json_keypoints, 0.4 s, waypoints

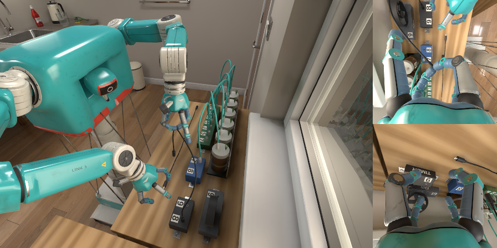R 433 -263 109, 34 19 -92, 35 89 31, 72, tips 0 -43 123, 43 0 123, 0 43 123, -42 0 123. L 458 -133 268, 5 -24 -97, -70 -70 14, 0, tips 0 6 111, 78 0 121, 0 -7 111, -83 0 119. Base. Camera 628 -539 672, -24 72 -66, 96 29 -4
{"right": {"points": [391.7, -285.9, 219.2, 416.7, -304.2, 94.5, 448.4, -222.7, 122.8], "thumb": [0.0, -42.8, 123.0], "index": [42.6, 0.0, 123.4], "middle": [0.0, 42.5, 123.2], "ring": [-42.5, 0.0, 122.9]}, "left": {"points": [452.3, -103.7, 384.0, 450.7, -140.0, 269.2, 464.7, -126.0, 266.3], "thumb": [0.0, 5.5, 110.9], "index": [78.2, 0.0, 121.2], "middle": [0.0, -6.6, 110.7], "ring": [-83.2, 0.0, 118.7]}, "base": [0.0, 0.0, 0.000]}

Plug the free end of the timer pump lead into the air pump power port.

{"right": {"points": [314.6, -215.5, 226.5, 368.7, -204.8, 110.5, 364.1, -123.0, 152.2], "thumb": [0.0, -42.6, 123.1], "index": [43.2, 0.0, 123.7], "middle": [0.0, 42.8, 123.2], "ring": [-42.8, 0.0, 123.0]}, "left": {"points": [452.4, -104.0, 384.0, 450.8, -140.0, 269.2, 464.8, -126.0, 266.3], "thumb": [0.0, -1.5, 105.2], "index": [78.1, 0.0, 121.2], "middle": [0.0, 4.4, 102.4], "ring": [-84.9, 0.0, 117.4]}, "base": [0.1, 0.0, 0.000]}
